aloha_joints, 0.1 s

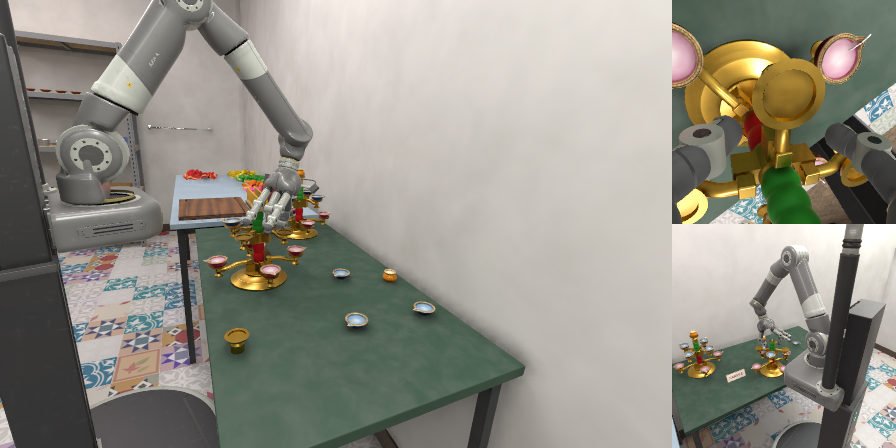R joints 13 26 4 115 -30 67 126, 448 -104 169, -32 -10 -94, -77 -55 32, 61, tips 0 -43 176, 30 118 163, 0 41 178, -30 119 162. Torso joints 734. Base. Camera -24 -896 455, 64 71 -28, 75 -66 5
[0.224, 0.451, 0.075, 2.012, -0.532, 1.172, 2.206, 0.40, 0.000, -0.043, 0.176, 0.030, 0.118, 0.163, 0.000, 0.041, 0.178, -0.030, 0.119, 0.162, 0.734, 0.000, 0.000, 0.000]

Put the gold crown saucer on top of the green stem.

[0.235, 0.384, 0.075, 2.024, -0.544, 1.206, 2.135, 0.40, 0.000, -0.043, 0.176, 0.030, 0.123, 0.159, 0.000, 0.041, 0.178, -0.030, 0.125, 0.157, 0.734, 0.000, 0.000, 0.000]
